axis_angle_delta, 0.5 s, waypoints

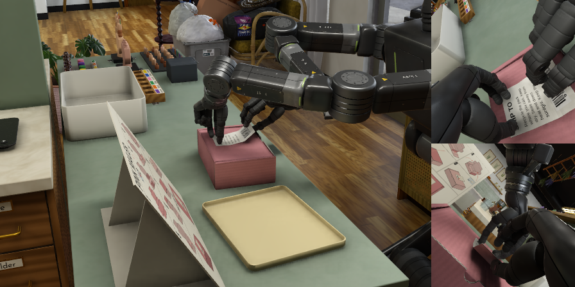R 552 -17 112, 73 -6 -68, 68 23 70, 18, tips 15 29 124, 24 62 125, 6 62 125, -10 40 66, -22 39 59. L 642 -24 88, 0 1 -100, -7 100 1, 31, tips 15 -24 124, 24 -70 125, 6 -70 125, -10 -40 66, -21 -39 60. Base. Camera 907 1295 636, -18 -90 -39, -98 21 -3

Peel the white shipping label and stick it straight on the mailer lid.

right position: -4.1 -0.1 1.8; gripper: 1.7; thumb: -0.1 0.2 0.0; index: 0.0 0.0 0.0; middle: 0.0 0.0 0.0; ring: 0.0 0.0 0.0; little: 0.1 0.0 0.0
left position: 0.0 0.1 -0.7; rotation: 0.88 0.48 -0.06 0.7; gripper: 3.3; thumb: 0.0 0.0 0.0; index: 0.1 -0.1 0.1; middle: 0.1 -0.3 0.2; ring: 0.0 0.0 0.0; little: 0.0 0.0 0.0
base: 0.0 0.0 0.0
